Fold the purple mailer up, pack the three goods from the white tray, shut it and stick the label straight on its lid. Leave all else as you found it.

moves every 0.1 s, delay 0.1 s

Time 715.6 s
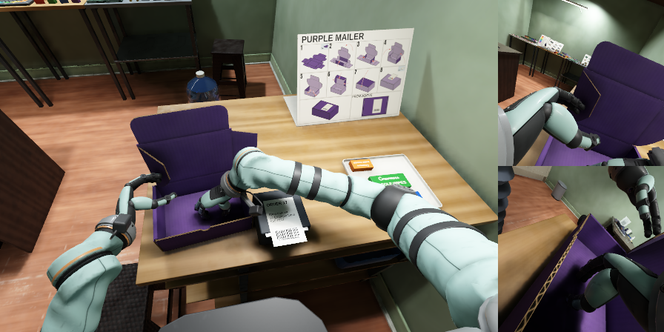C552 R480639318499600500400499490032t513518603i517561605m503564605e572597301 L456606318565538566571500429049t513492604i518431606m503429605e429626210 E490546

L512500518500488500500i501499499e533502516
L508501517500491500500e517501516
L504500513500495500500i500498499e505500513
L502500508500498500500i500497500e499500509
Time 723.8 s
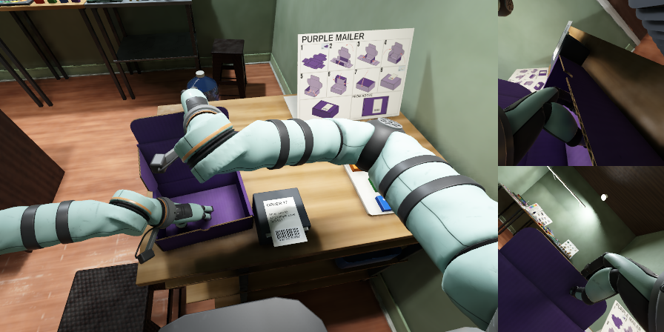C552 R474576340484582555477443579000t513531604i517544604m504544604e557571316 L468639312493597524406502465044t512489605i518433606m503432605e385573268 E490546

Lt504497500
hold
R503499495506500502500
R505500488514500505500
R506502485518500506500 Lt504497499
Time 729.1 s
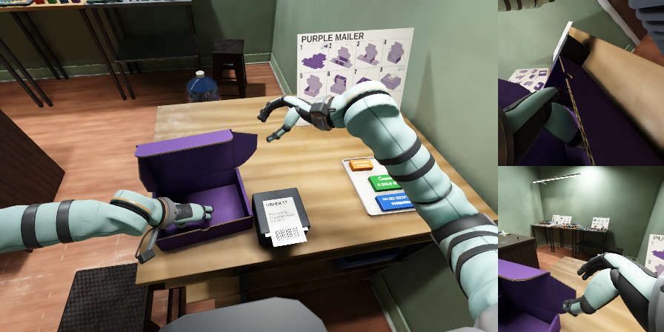C552 R512587344426566488477492597050t512508604i518570605m503571605e598597288 L468639312493597524406502465049t512494605i518433605m503432605e384573269 E490546

R512536510487498525500e488530471 Lt501483499i500509499m500505499
R502534506491498517500
R492533501
R490523498 Li500506500m500499500
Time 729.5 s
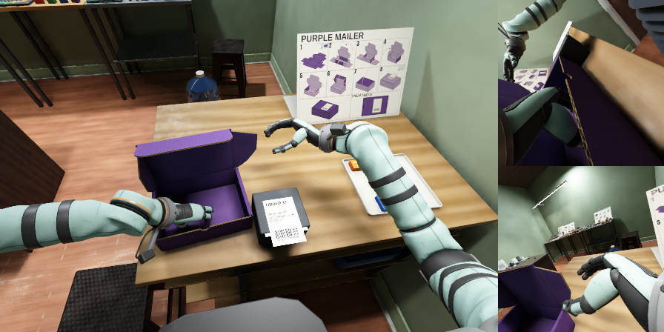C552 R516602348410537477476500597050t512508604i518570605m503571605e594610274 L468639312494597524406502465039t510487604i517434605m503437604e384573269 E490546

R495508498 Lt503494499i500504500
Lt503498500i501502501m500497501
R499499500500500500500 Lt503501500i501501500
Lt502502501m500498501
Lt502503500i501500500
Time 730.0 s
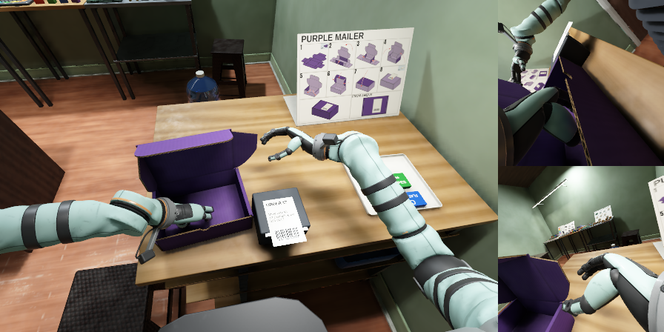C552 R514606347410537477476500597050t512508604i518570605m503571605e591612272 L468639312494597524406503465036t511483604i517434605m503435605e384573268 E490546

Lt502504501m500499500
hold
R498499500 Li501500501
Lm500499500
Lt502505501
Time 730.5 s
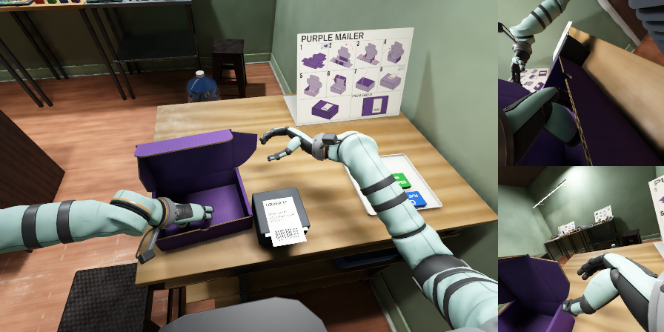C552 R514606347410537477476500597050t512508604i518570605m503571605e591612272 L468639312494597524406502465037t511483604i517434604m503433605e384573269 E490546

Li501499501
hold
R497499499
R490498496
R483498493
R481499492
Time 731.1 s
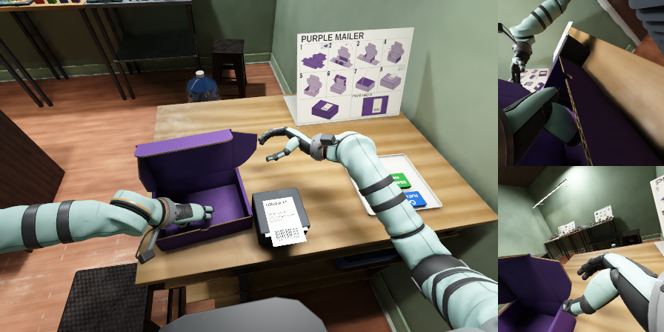C552 R512606347410537477476500597050t512508604i518570605m503571605e590613272 L468639312494597524406503465038t511484604i517434605m503433605e384573268 E490546

R483499491
R491498487
R500499484e502505486
R504500482
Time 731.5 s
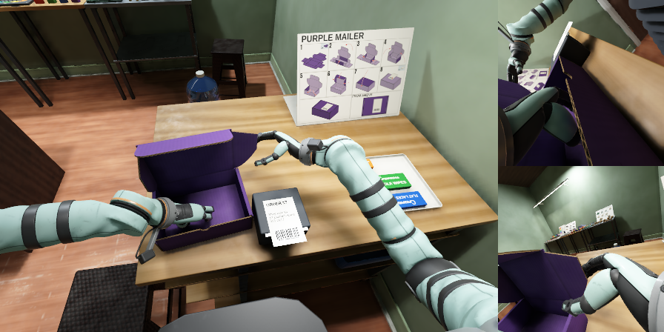C552 R506606342410537477476500597050t512508604i518570605m503571605e589614271 L468639312494597524406503465037t511483604i517434605m503433605e384573268 E490546

R504501482
R502502481
R499502481500500500500m500498500
R494501482500502500500
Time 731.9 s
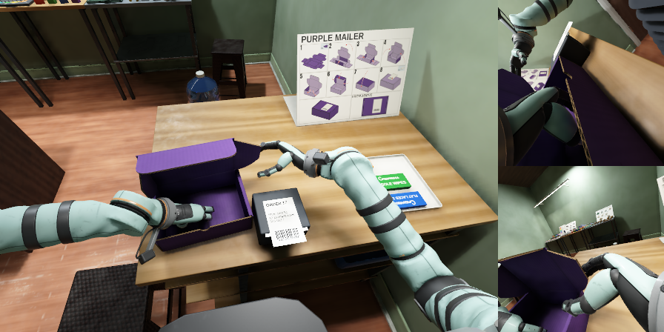C552 R507607334410537478476500597052t512508604i518572605m503573605e591616264 L468639312494597524406503465037t511483604i517434605m503433605e384573268 E490546

R490499483500505500500i500498500m500497500
R486498485500507500500i500497500
R482497487500509500500
R478496489500510500500i501496500m500498499
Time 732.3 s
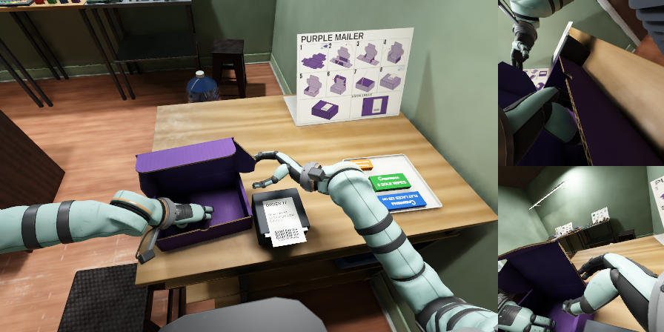C552 R504607327409537485483500599052t512508604i517573605m503571605e588620256 L468639312494597524406503465038t511484604i517434605m503433605e384573268 E490546

R476496492500512500500m500500499
R473496496500515500500i501495500m500501500e454514480
R472496499500517500500e452510482
R472496503500518500500e452505484
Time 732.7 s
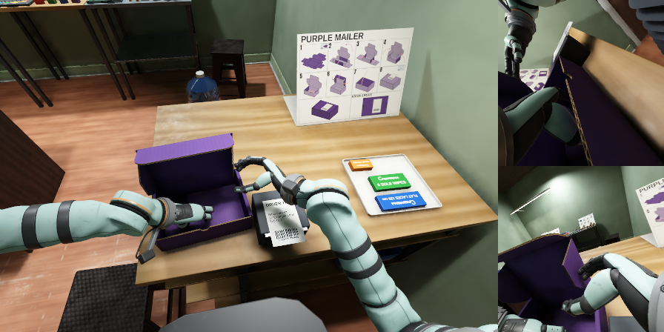C552 R494606325407537503503500600050t512508604i518571605m503570605e571626247 L468639312494597524406503465038t511484604i517434605m503433605e384573269 E490546

R473497505500518500500e454501486
R475499507500516500500i500499501e459499490
R478500509500514500500e466497495
R481500511500512500500i500501501e474496501
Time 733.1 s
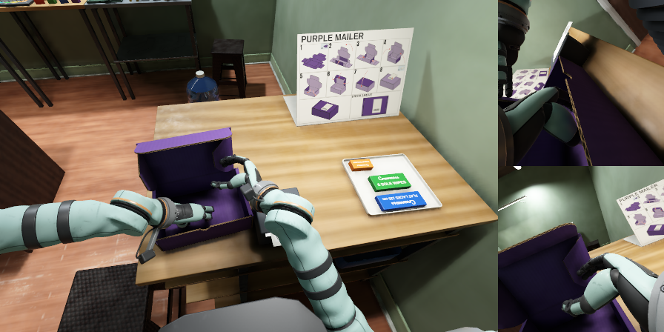C552 R484605328411537527529500596049t512508604i518568605m503571605e552627241 L468639313494597524406503465037t511483604i517434605m503433605e385573269 E490546

R485501510500510500500e483497505
R490501508500506499500i501502500e491498507
R494500506500503500500i501502500e496499508
R498500504i501503499
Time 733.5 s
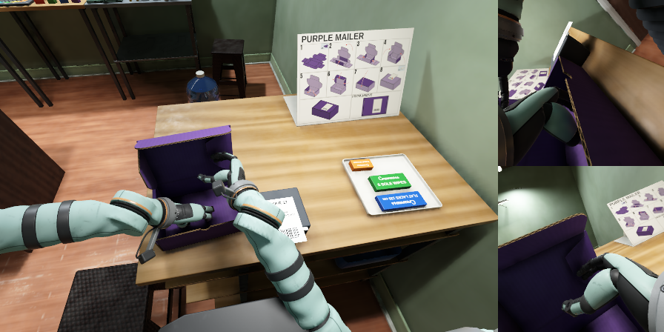C552 R478606332416537540543500590049t512508604i518568606m503571605e544626242 L468639313494597524406503465037t511483604i517434605m503433605e385573269 E490546

Ri500503499
Ri500504499
hold
Ri499504500
R501499499499499500500
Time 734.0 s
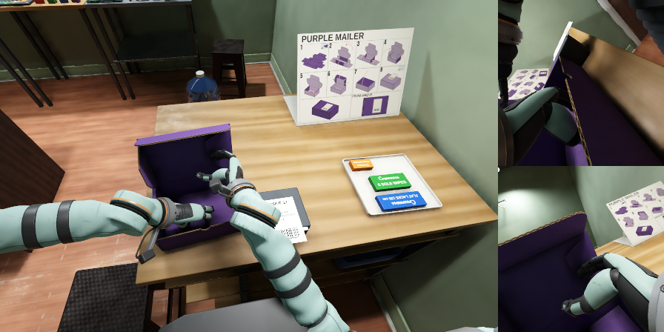C552 R477606333416537541544500590050t512508604i518569605m503571605e544626243 L468639312494597524406503465037t511483604i517434605m503433605e385573269 E490546

R505498495500495500500e519502508
R512498490500491500500e540504516
R521499486500487500500e559501522
R527500485500482500500e571494524
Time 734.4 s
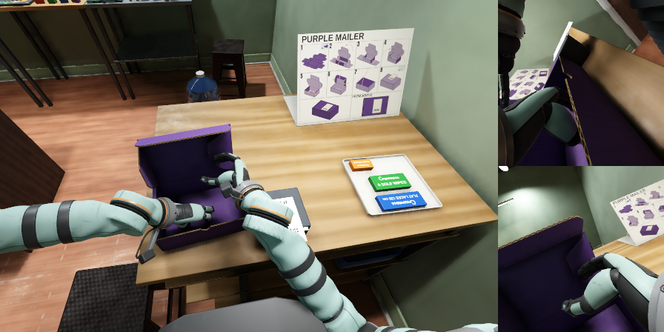C552 R481605329413537533535500594051t512508604i517571605m503571605e553627247 L468639312494597524406503465037t511483604i517433605m503433605e385573269 E490546

R530501489500479500500e577484526
R530501494500478500500
R528500501500479500500i500499500
R525499507500481500500i500498500
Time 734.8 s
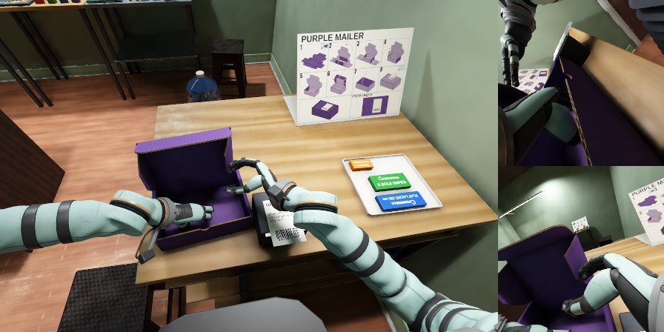C552 R493606324407537505505500600051t512508604i517573605m503571605e585621257 L468639312494597524406503465037t511483604i517434605m503433605e384573269 E490546

R522498511499486500500
R517498511499491500500
R508498506
R501499502
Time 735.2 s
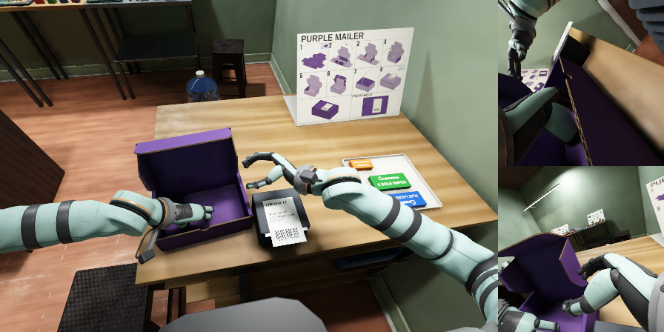C552 R502606327408537488487500599051t512508604i517571605m503571605e606603270 L468639312494597524406503465038t511484604i517434605m503433605e384573268 E490546

hold
hold
R525498498501500491500t500496500i500504500m500504500 L498485495t502506501i501498501m500499500
R551498498503500483500 L498463490t502512502i501492502m500493501
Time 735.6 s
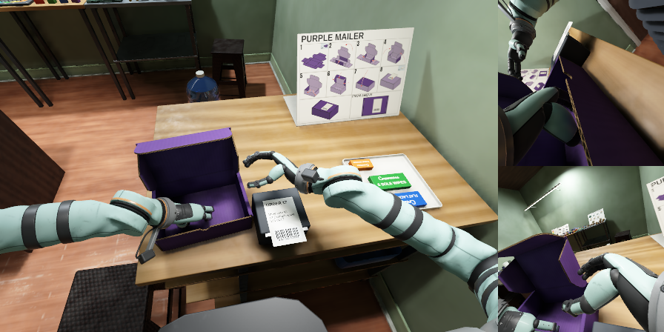C552 R504606327409539487486500599051t512508604i517571605m503571605e607602271 L468638312494597524406502465039t511485604i517433605m503433605e384573268 E490546

R557498505503500481500 L498449485t501519501i500485501m500483501
R555501514503500480500 L495448482499498500500t500521498i500483499m500479500
R553504523503500480500 L488452482494492496500i500485497
R550505528502500480500 L479458482488485493500t500508498
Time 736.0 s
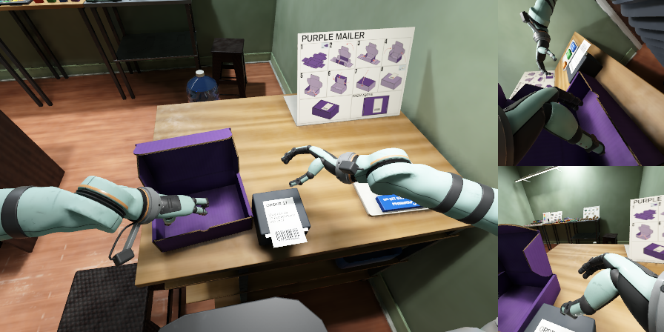C552 R529608331424564490487500599058t512504604i517575605m503574605e624577269 L465617305493597522407502462077t513506605i518417606m503415606e379560266 E490546

R548505530502500480500 L468467484484480491500
R549505530503500480500 L460475485482477490500
R549506529503500480500 L456480489481476490500
R549506529503501480500 L454482495481477490500
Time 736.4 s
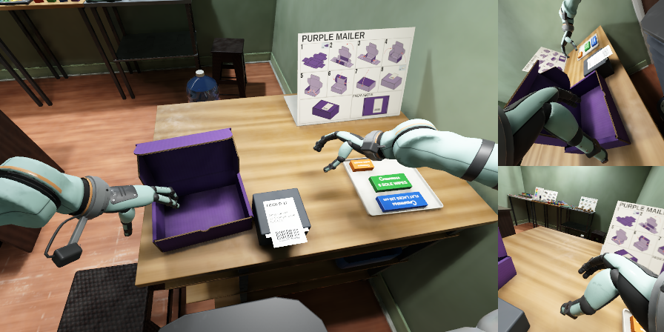C552 R553611345447584493487500599058t512504604i517575605m503575605e627559271 L451605298504600497424501435081t513510603i518411604m503411606e371545251 E490546

R549506530503501480500 L455483506482477490500
R549507530503500480500 L457483517482476490500
R548508530503500480500 L461483527482477490500
R548509530503501480500 L464484531483477490500
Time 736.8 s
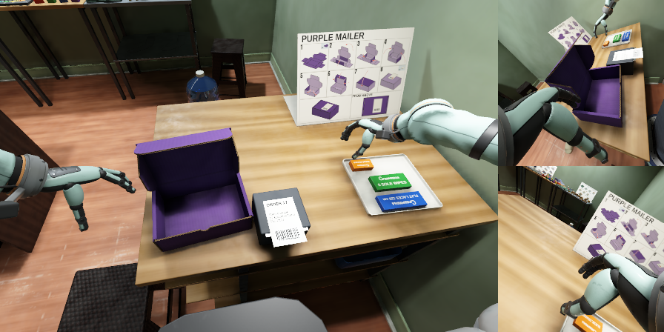C552 R576615359474596497487500599058t512504604i517575605m503575605e626556275 L432597303524594475451490413081t513510603i518411604m503410606e368536237 E490546

R548512529503501481500 L468486529484479491500
R545517526502501484500 L474487524487482492500
R537522520501500490500 L486492513493489496500
R527523514501500496500 L496497503498497499500
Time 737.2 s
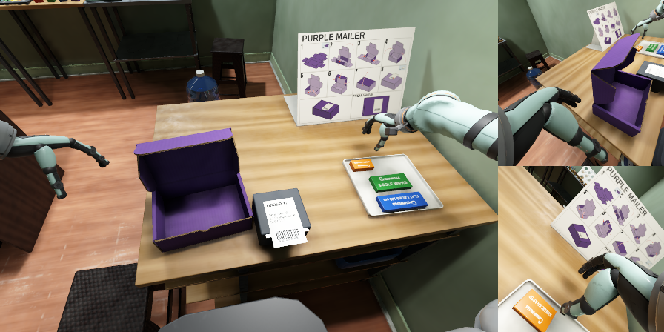C552 R597622371498600499488500599058t512504604i517575605m503575605e623560279 L420591314545582466475474407081t513510603i518411604m503410606e369536239 E490546

R514515507
L500499498
R499500499
hold
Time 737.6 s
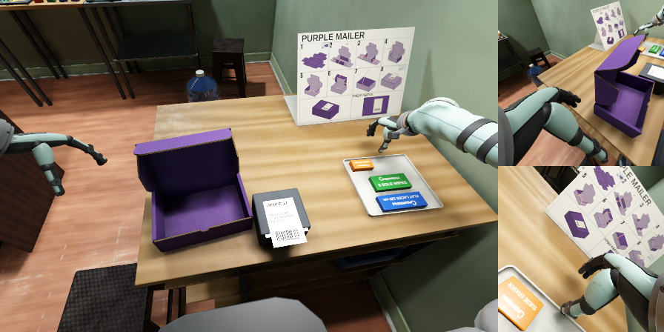C552 R602627375500600500488500599058t512504604i517575605m503575605e621565282 L420591314546582465476474407081t513510603i518411604m503410606e368536240 E490546

hold
R500499499
L500499499
L499500499
hold
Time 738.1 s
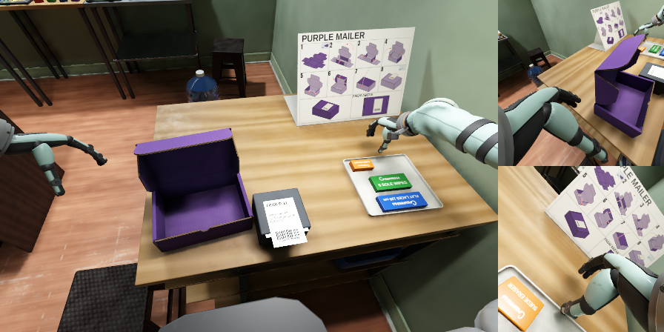C552 R603627375500600500488500599058t512504604i517575605m503575605e621565282 L420591314545582465476474407081t513510603i518411604m503410606e368536240 E490546

hold
hold
B496500500
B485500500
B469500500
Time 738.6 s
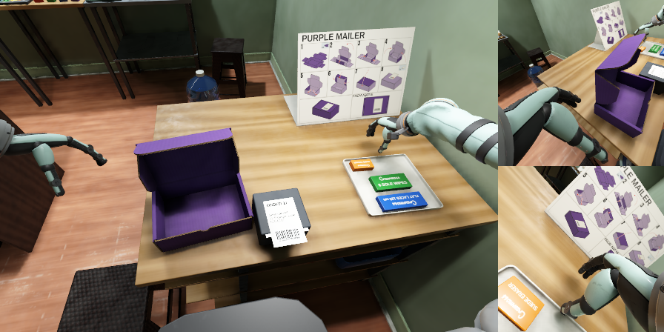C552 R603628374500600500488500599058t512504604i517575605m503575605e621565281 L420592314546582465476474407081t513510603i518411604m503410606e369536239 E490546

B456500500
B450501500
B450501500
B456500500
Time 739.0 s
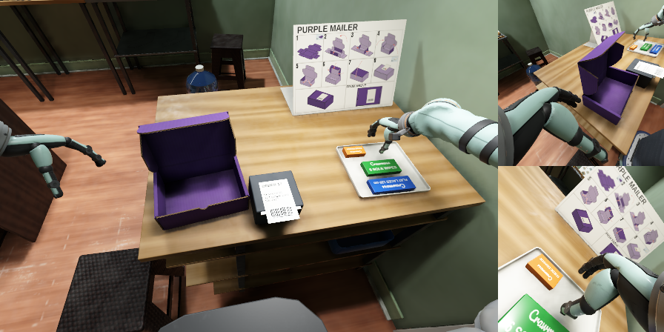C552 R603627373500600500488500599058t512504604i517575605m503575605e621564280 L420591313545582465476474406081t513510603i518411604m503410606e368535238 E490546

B469500500
B485500500
hold
hold
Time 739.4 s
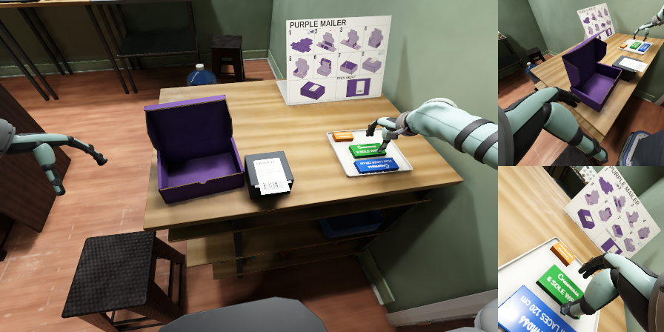C551 R602627376500600501488499599058t512504604i517575605m503575605e620566285 L419591316545582466476474406081t513510603i518411604m503410606e368536243 E490546

hold
hold
L501496493
hold
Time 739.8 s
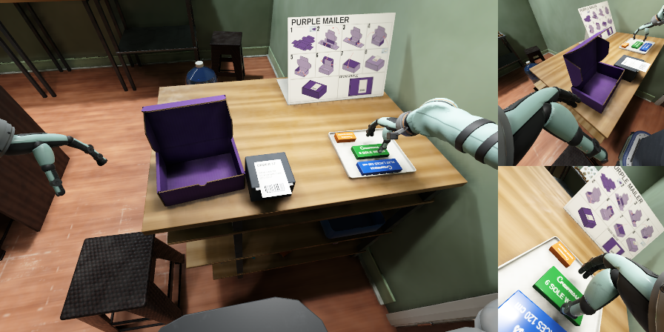C552 R602628374500600500488500599058t512504604i517575605m503575605e621565281 L420592314546582465476473407081t513510603i518411604m503410606e369536239 E490546

hold
hold
hold
R500506500
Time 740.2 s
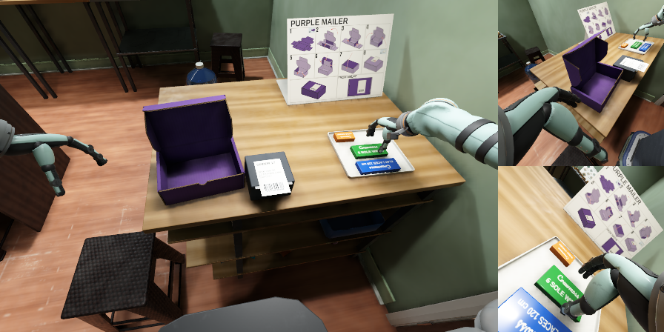C552 R603627375500600500488500599058t512504604i517575605m503575605e621565282 L420591315545582465476474407081t513510603i518411604m503410606e368536240 E490546

R500513500
R500517501
R500516501
R500513500
